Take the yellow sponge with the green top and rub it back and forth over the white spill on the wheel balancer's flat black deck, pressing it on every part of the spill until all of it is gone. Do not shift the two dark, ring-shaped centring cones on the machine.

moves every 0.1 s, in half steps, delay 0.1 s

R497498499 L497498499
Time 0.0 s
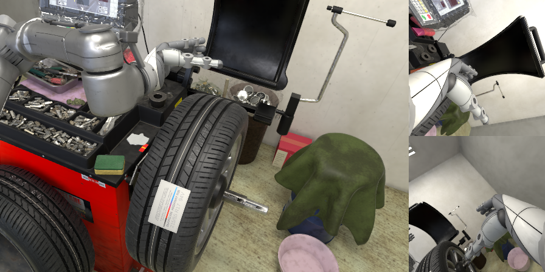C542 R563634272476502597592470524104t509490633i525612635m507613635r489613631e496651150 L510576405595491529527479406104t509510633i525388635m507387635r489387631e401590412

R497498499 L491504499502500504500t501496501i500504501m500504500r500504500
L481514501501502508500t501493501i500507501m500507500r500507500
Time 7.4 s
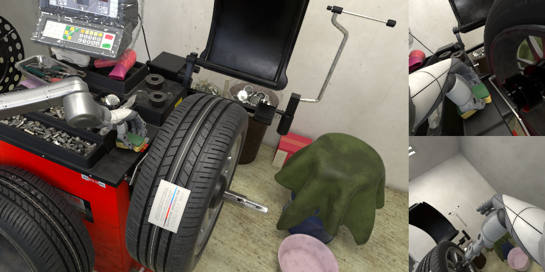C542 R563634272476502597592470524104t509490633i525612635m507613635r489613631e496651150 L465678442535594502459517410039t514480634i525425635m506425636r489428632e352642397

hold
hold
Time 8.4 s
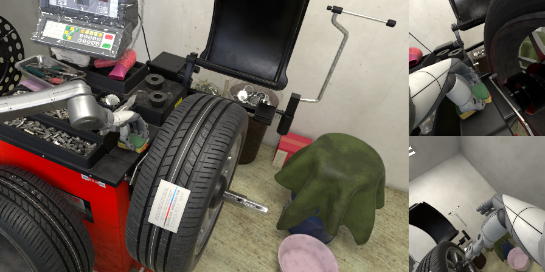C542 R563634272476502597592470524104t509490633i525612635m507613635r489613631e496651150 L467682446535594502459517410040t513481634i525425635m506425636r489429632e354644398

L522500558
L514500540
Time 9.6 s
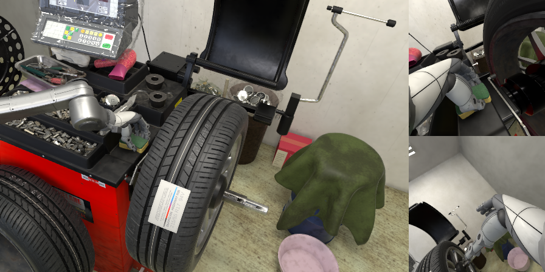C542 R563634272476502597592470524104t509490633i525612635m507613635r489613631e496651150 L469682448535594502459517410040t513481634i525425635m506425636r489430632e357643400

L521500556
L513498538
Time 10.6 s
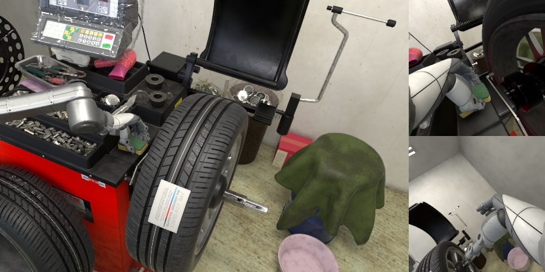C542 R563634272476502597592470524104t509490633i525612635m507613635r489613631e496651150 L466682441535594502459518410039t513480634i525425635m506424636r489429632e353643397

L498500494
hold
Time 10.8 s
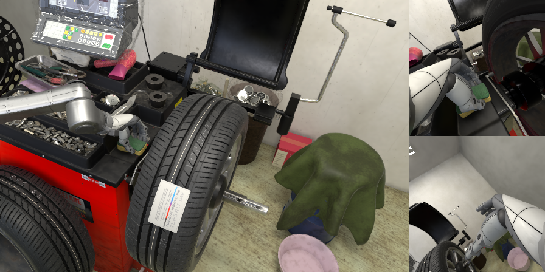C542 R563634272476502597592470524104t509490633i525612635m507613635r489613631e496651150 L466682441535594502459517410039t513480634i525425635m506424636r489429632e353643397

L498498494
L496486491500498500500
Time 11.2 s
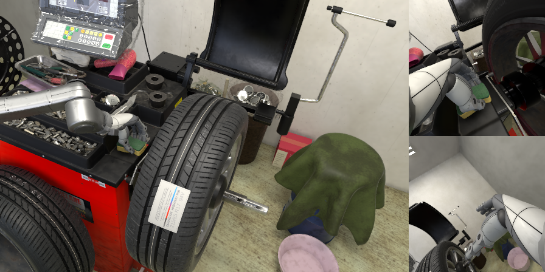C542 R563634272476502597592470524104t509490633i525612635m507613635r489613631e496651150 L466680440535594503461517410039t513480634i525425635m506425636r489429632e352643397

L484460457501476502500
L480468446499470503500
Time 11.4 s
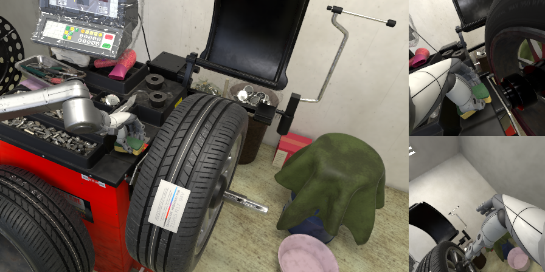C542 R563634272476502597592470524104t509490633i525612635m507613635r489613631e496651150 L464676435534594506469517406039t513480634i525425635m506425636r489429632e352642397

L477478438499466503500e516506508
L474492435501464502500
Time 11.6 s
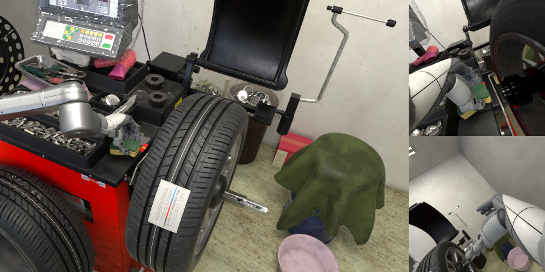C542 R563634272476502597592470524104t509490633i525612635m507613635r489613631e496651150 L462674431532594509478516404039t513480634i525425635m506425636r489429632e352642398

L472506436501466502500
L474518446501472502500
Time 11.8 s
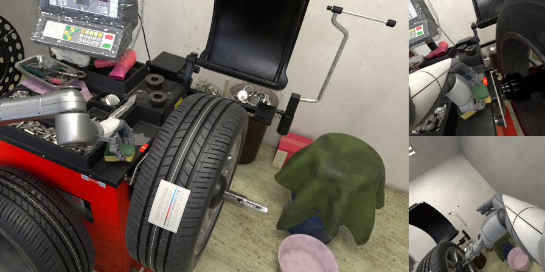C542 R563634272476502597592470524104t509490633i525612635m507613635r489613631e496651150 L458674422530594514494517402039t513480634i525425635m506425636r489429632e355644399

L477526460499480503500
L482528473499490503500
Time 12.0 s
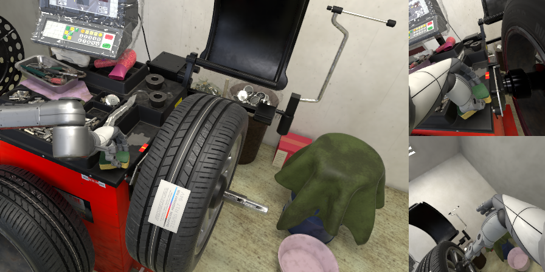C542 R563634272476502597592470524104t509490633i525612635m507613635r489613631e496651150 L457676419529594516500517401039t513480634i525425635m506425636r489429632e356645399

L490522485
L493512492
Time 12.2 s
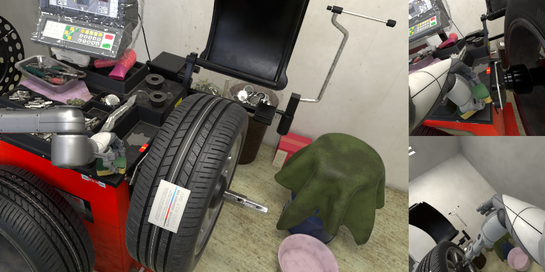C542 R563634272476502597592470524104t509490633i525612635m507613635r489613631e496651150 L455679417528594517503517401039t513480634i525425635m506425636r489429632e356646399

hold
hold
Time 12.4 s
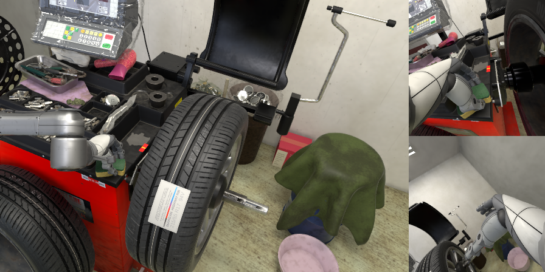C542 R563634272476502597592470524104t509490633i525612635m507613635r489613631e496651150 L455680416528595517503517401039t513480634i525425635m506424636r489429632e356647398

hold
Lt500497500i500499500m500499500r500500499
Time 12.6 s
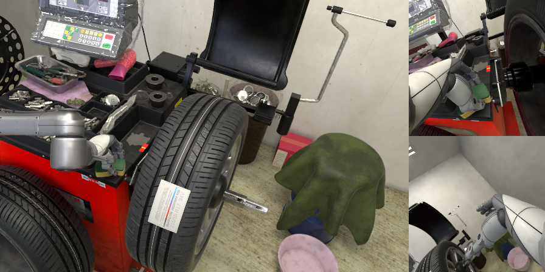C542 R563634272476502597592470524104t509490633i525612635m507613635r489613631e496651150 L455680416528595517503517401039t513480634i525425635m506424636r489429632e355646398

L499498498t499505501i500490501m500490501r500489500
Lt498513500i500480500m500481500r500477500
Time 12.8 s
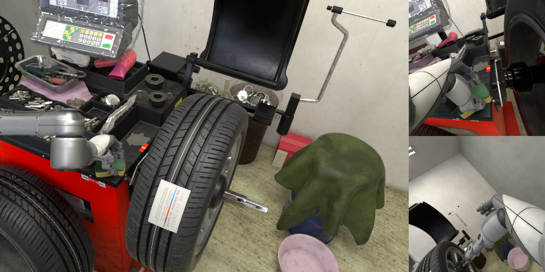C542 R563634272476502597592470524104t509490633i525612635m507613635r489613631e496651150 L455680416528595517503517401041t513481634i525424636m506423636r489428632e355646398

Lt498514499i500479499m500481499
Lt498512499m500486499r500484499
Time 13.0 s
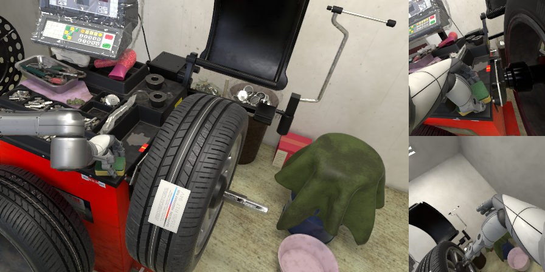C542 R563634272476502597592470524104t509490633i525612635m507613635r489613631e496651150 L455680416528595517503517401061t512488635i525411636m506411636r489413633e356646398

Lt499506499r500491499
hold
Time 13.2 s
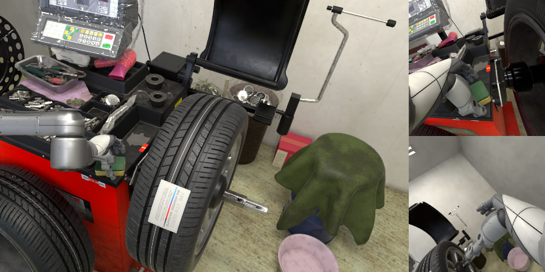C542 R563634272476502597592470524104t509490633i525612635m507613635r489613631e496651150 L455681416528595517503517401079t511497634i525401635m506402635r489403632e356647398

hold
L497488499
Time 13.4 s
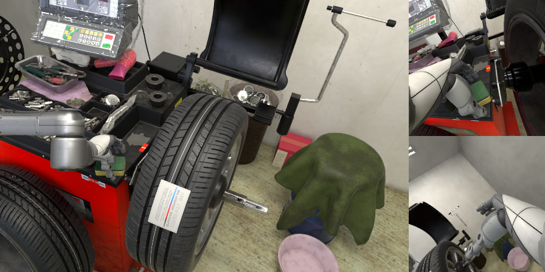C542 R563634272476502597592470524104t509490633i525612635m507613635r489613631e496651150 L455681416528595517503517401079t511497634i525401635m506401635r489401632e356647398

L497472499
L494448496
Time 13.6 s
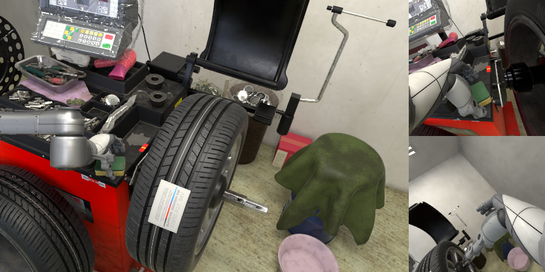C542 R563634272476502597592470524104t509490633i525612635m507613635r489613631e496651150 L454679416528595517503517401079t511497634i525401635m506401635r489401632e356646398

L487424490
L476414484e499474507
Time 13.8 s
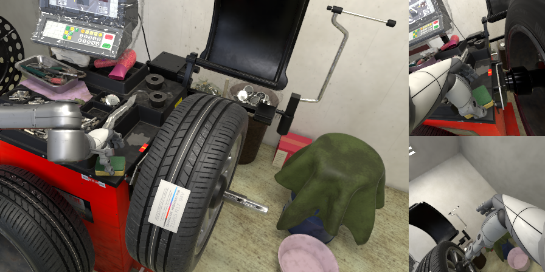C542 R563634272476502597592470524104t509490633i525612635m507613635r489613631e496651150 L454672416528595517503517401079t511497634i525401635m506401635r489400632e356644399

L463416478e493480499
L460432477
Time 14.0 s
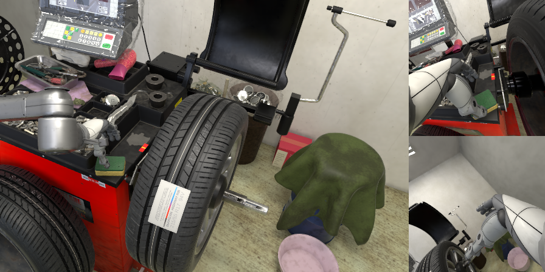C542 R563634272476502597592470524104t509490633i525612635m507613635r489613631e496651150 L451663414528595517503517401080t511497634i525401635m506401635r489400632e355641400

L466456481e474446493
L479476487e466408497
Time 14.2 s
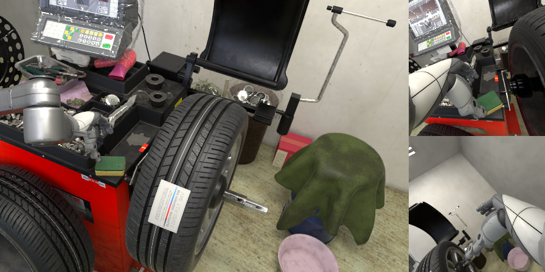C542 R563634272476502597592470524104t509490633i525612635m507613635r489613631e496651150 L446656411528594517503517401080t511497634i525401635m506401635r489400632e351635399

L490488491e484430498
hold
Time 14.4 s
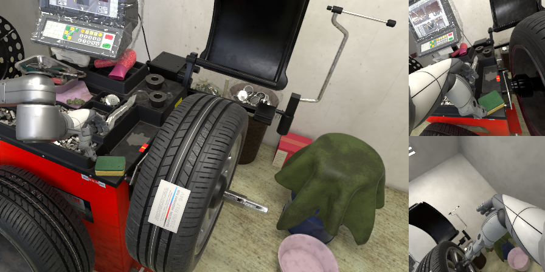C542 R563634272476502597592470524104t509490633i525612635m507613635r489613631e496651150 L445654410528595517503517401080t511497634i525401635m506401635r489400632e349630398

hold
hold
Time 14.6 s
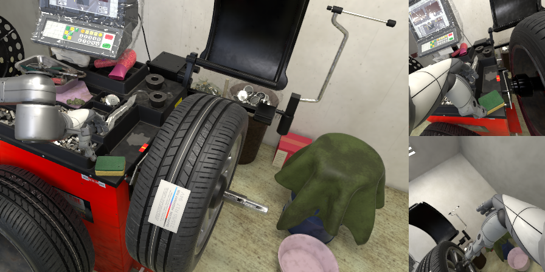C542 R563634272476502597592470524104t509490633i525612635m507613635r489613631e496651150 L445654410528595517503517401080t511497634i525401635m506401635r489400632e349627398

hold
L499498498
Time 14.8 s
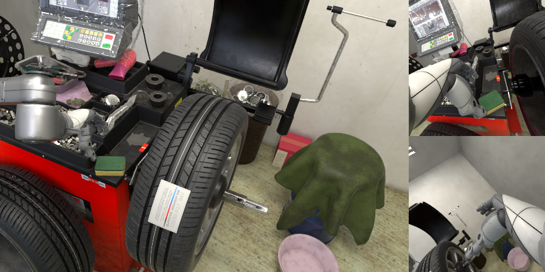C542 R563634272476502597592470524104t509490633i525612635m507613635r489613631e496651150 L445654410528595517503517401080t511497634i525401635m506401635r489400632e349627398

L497500499e496482500
Le493478499
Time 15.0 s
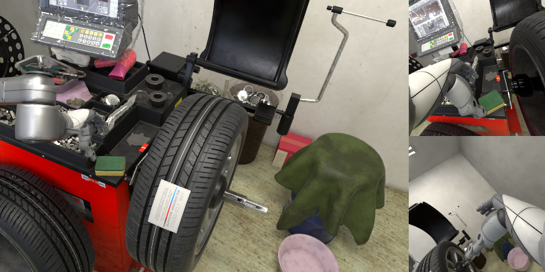C542 R563634272476502597592470524104t509490633i525612635m507613635r489613631e496651150 L445654410528595517503517401080t511497634i525401635m506401635r489400632e349627398

hold
hold
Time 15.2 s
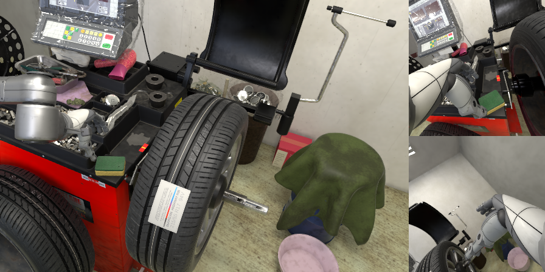C542 R563634272476502597592470524104t509490633i525612635m507613635r489613631e496651150 L445655410528595517503517401080t511497634i525401635m506401635r489400632e348624398

hold
hold
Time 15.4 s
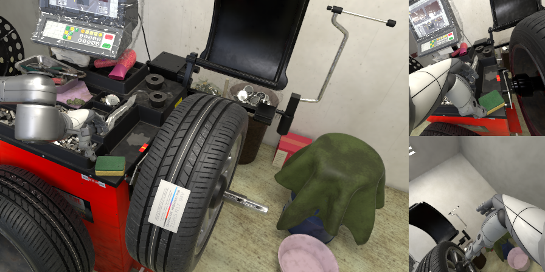C542 R563634272476502597592470524104t509490633i525612635m507613635r489613631e496651150 L445655410528595517503517401080t511497634i525401635m506401635r489400632e348624398

hold
hold
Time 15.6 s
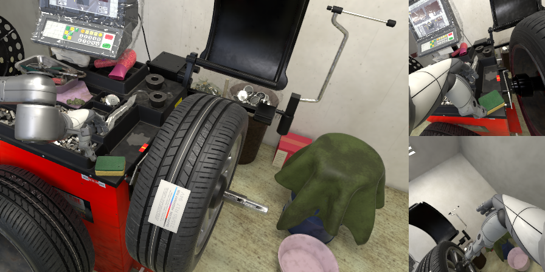C542 R563634272476502597592470524104t509490633i525612635m507613635r489613631e496651150 L445655410528595517503517401080t511497634i525401635m506401635r489400632e348624398

hold
hold
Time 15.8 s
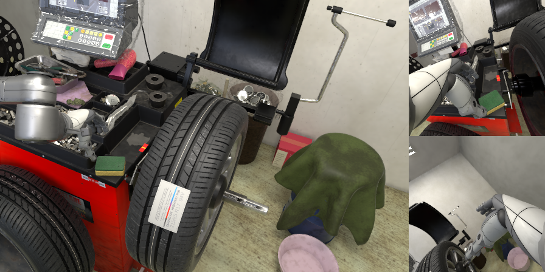C542 R563634272476502597592470524104t509490633i525612635m507613635r489613631e496651150 L445655410528595517503517401080t511497634i525401635m506401635r489400632e348624398

hold
hold
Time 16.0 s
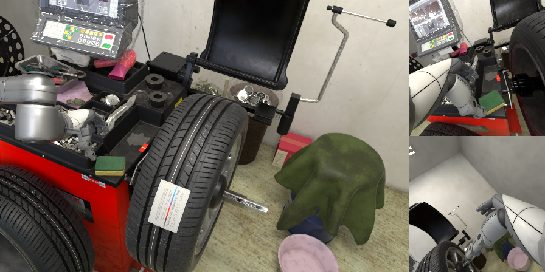C542 R563634272476502597592470524104t509490633i525612635m507613635r489613631e496651150 L445655410528595517503517401080t511497634i525401635m506401635r489400632e348624398

hold
hold
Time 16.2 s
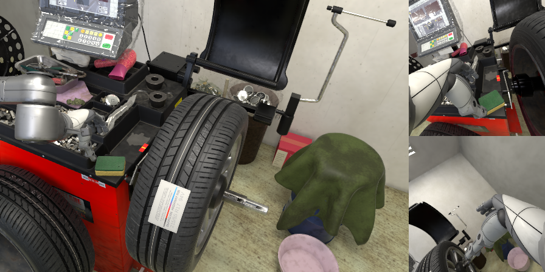C542 R563634272476502597592470524104t509490633i525612635m507613635r489613631e496651150 L445655410528595517503517401080t511497634i525401635m506401635r489400632e348624398

hold
hold
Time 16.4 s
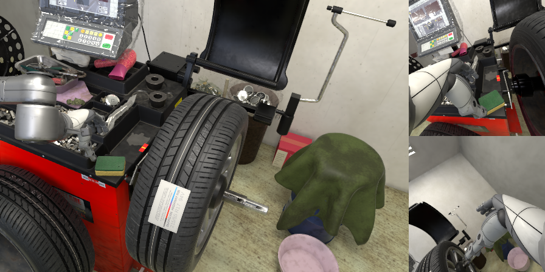C542 R563634272476502597592470524104t509490633i525612635m507613635r489613631e496651150 L445655410528595517503517401080t511497634i525401635m506401635r489400632e348624398

hold
hold
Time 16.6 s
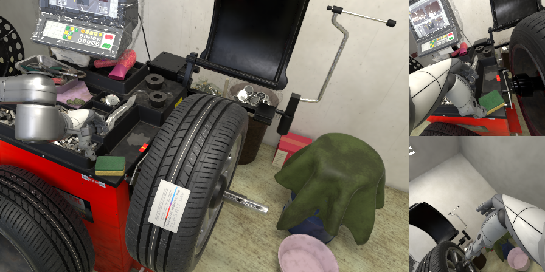C542 R563634272476502597592470524104t509490633i525612635m507613635r489613631e496651150 L445655410528595517503517401080t511497634i525401635m506401635r489400632e348624398

done
